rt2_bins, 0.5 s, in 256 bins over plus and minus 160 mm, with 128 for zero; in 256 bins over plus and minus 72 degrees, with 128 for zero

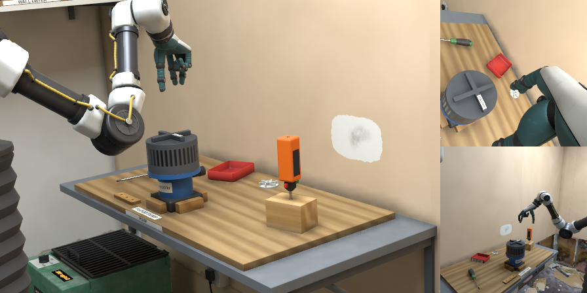R 497 -345 373, 2 1 -100, 100 9 2, 84, tips 15 -2 125, 23 95 127, 6 98 126, -10 40 66, -22 39 60. Base. Camera -1123 -1270 640, 87 43 -23, 43 -90 -7

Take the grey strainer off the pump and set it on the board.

0 162 154 100 128 129 139 51 128 134 128 129 131 128 129 123 128 128 128 128 128 128 128 128 128 128
